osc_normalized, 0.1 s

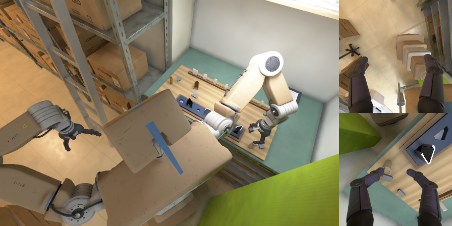R -65 -559 122, 1 1 -100, 95 -33 0, 52, tips 0 -35 146, 0 34 147. L 317 258 255, 0 0 -100, 0 -100 0, 126, tips 0 75 146, 0 -74 147. Base. Camera -139 47 979, 45 -27 -85, -51 -86 0

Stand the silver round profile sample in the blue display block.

[-0.051, -0.016, -0.015, 0.003, 0.004, -0.033, 0.17, 0.000, 0.000, 0.000, 0.000, 0.000, 0.000, 0.000, 0.000, 0.000, 0.000, 0.000, 0.000, -1.00, 0.000, 0.000, 0.000, 0.000, 0.000, 0.000, 0.000, 0.000, 0.000]
